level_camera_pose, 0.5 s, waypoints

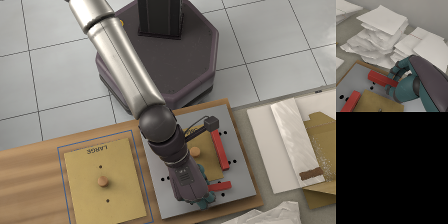R 93 1018 239, 35 93 9, 25 0 -97, 11, tips 16 37 123, 22 64 124, 4 63 123, -10 40 66, -22 39 60. Camera 1094, 0 92 39, 100 0 0
R523754310535593509525500403011t500500500i500500500m500500500r500500500l500500500

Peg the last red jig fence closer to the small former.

R522755313535593508525499403000t502514495i500494498m500494498l501500499
